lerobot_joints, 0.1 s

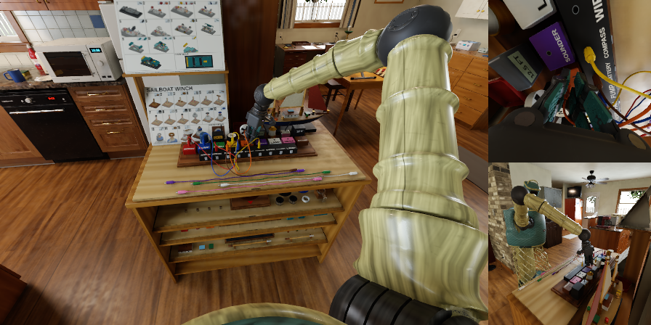R joints 135 43 16 88 -45 -44 -20, 833 -481 90, 22 13 -97, -47 88 1, 11. Torso joints 620. Base. Head -29 39. Camera 125 -43 619, 67 -38 -64, -49 -87 0
{"j1.pos": 134.7, "j2.pos": 43.5, "j3.pos": 16.0, "j4.pos": 88.4, "j5.pos": -44.9, "j6.pos": -43.7, "j7.pos": -19.7, "grip.pos": 10, "t1.pos": 619.8, "forward.pos": 0.0, "left.pos": 0.0, "turn_left.pos": 0.0, "pan.pos": -29.5, "tilt.pos": 39.5}

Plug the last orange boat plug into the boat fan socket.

{"j1.pos": 135.0, "j2.pos": 43.4, "j3.pos": 15.8, "j4.pos": 88.7, "j5.pos": -44.9, "j6.pos": -43.8, "j7.pos": -19.5, "grip.pos": 23, "t1.pos": 619.9, "forward.pos": 0.1, "left.pos": 0.1, "turn_left.pos": 0.0, "pan.pos": -29.5, "tilt.pos": 39.4}
